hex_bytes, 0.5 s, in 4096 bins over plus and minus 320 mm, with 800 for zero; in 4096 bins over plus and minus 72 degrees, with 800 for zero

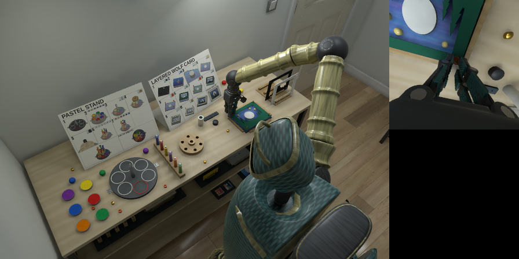R 205 1221 1191, 0 100 -1, -82 -1 -58, 15. Base. Camera 1257, 0 76 65, 100 0 0

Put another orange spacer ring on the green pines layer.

8027FD802800800800BBC800800800
